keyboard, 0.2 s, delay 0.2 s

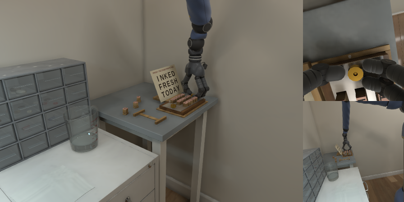R 208 384 1056, 1 100 1, 55 0 -83, 26, tips 0 -24 158, 15 23 159, -15 25 160. Base. Camera 409, 0 36 93, 100 1 0

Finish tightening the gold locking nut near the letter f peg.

> a1 r1 s1 q9 middle 0 -1 0
